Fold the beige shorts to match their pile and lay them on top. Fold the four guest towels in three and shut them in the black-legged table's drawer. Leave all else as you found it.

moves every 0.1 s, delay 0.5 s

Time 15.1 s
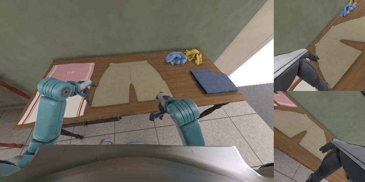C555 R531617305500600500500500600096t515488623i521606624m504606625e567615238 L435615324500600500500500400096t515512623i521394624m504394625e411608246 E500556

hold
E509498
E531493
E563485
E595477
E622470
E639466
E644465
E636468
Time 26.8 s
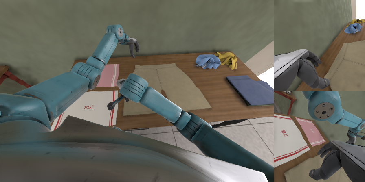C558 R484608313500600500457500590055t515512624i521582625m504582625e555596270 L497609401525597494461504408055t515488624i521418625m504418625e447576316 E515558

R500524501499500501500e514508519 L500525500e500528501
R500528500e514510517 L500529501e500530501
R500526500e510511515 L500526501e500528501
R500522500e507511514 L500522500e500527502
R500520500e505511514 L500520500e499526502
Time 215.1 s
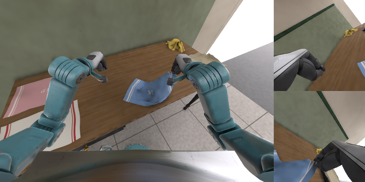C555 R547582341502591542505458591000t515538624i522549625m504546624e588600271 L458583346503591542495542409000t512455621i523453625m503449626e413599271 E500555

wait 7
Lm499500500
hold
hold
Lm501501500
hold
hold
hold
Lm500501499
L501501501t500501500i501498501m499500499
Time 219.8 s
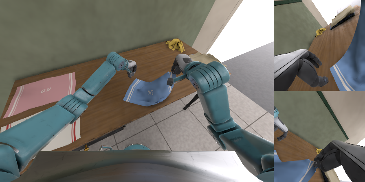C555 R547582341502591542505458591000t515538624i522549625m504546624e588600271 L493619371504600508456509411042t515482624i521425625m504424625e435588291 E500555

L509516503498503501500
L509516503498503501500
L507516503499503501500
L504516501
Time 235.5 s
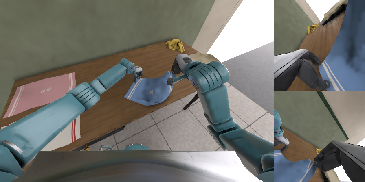C555 R547582341502591542505458591000t515538624i521549625m504546624e588600271 L502637379501600501451502413062t515492624i521415625m504415626e449578298 E500555

Le500498501
L500501500
hold
L500500500
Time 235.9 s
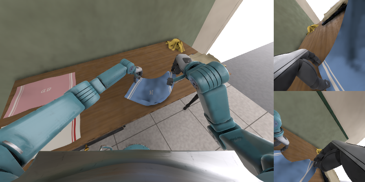C555 R547582341502591542505458591000t515538624i521549625m504546624e588600271 L502638379501600501451502413062t515492624i521415625m504415626e449577299 E500555

hold
hold
hold
hold
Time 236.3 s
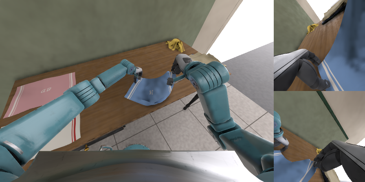C555 R547582341502591542505458591000t515538624i521549625m504546624e588600271 L502639379501600501451501413062t515492624i521415625m504415626e449576299 E500555

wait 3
L500501500
L500502500
L500503500
L500504500
L500504500
L500504500
L500504500
L500504500
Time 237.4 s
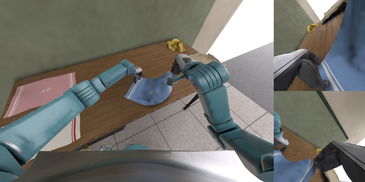C555 R547582341502591542505458591000t515538624i522549625m504546624e588600271 L502640379501600501451501413062t515492624i521415625m504415626e449577299 E500555

L500505500
hold
hold
Lt500498501m499499500
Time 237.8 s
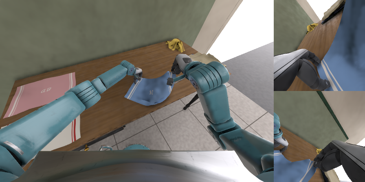C555 R547582341502591542505458591000t515538624i521549625m504546624e588600271 L502641379501600501451502413062t515492624i521415625m504415625e450577299 E500555

hold
Lm500498500
L499504499t501497500
Lt501500500m500499500
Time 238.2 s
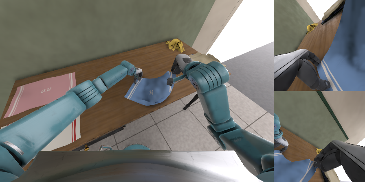C555 R547582341502591542505458591000t515538624i522549625m504546624e588600271 L502641379501600501451502413063t515493624i521415625m504416625e451576299 E500555

Lt501496500i500504500m500502500
Lt501491500i500507500m500504500
Lt501489500i500508500m500505500
Lt501492500i500504500
Li500503500m500504500
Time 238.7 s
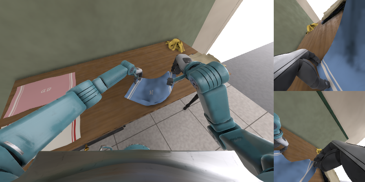C555 R547582341502591542505458591000t515538624i521549625m504546624e588600271 L502641379501600501451501413063t514492625i521415625m504414625e451576299 E500555

Lm500504500
Lt501497500m500503500
hold
Lm500501500
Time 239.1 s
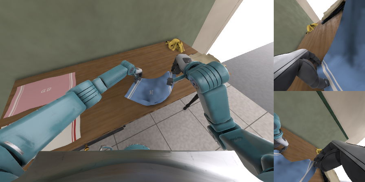C555 R547582341502591542505458591000t515538624i522549625m504546624e588600271 L502641379501600501451501413051t515487625i521422625m504419625e451576299 E500555

Lt501498500
hold
hold
hold
hold
hold
hold
hold
hold
hold
hold
hold
Lt501499500
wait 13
L499504500500500500500
L499505500499500500500
L500505500499500501500
L499504500
Lt500498500
L499505499
